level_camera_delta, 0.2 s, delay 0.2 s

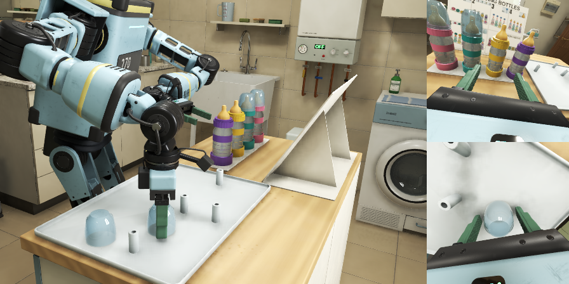R -88 393 686, -1 100 -1, 16 -1 -99, 75. L -27 313 1218, 84 17 -52, -53 1 -85, 74. Base. Camera 416, 1 31 95, 100 -5 0

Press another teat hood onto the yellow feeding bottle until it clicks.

R500499500500500500472 L500500500500500500500 B500500500
